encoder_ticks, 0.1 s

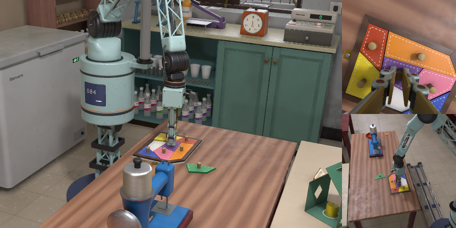R joints -54 47 115 -1 17 -49, 439 557 43, 0 0 -100, 97 24 0, 14. Torso joints 229. Camera 2113 1201 851, -87 -34 -36, -38 93 4
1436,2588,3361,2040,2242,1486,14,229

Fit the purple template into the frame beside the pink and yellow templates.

1436,2586,3361,2040,2245,1485,36,229
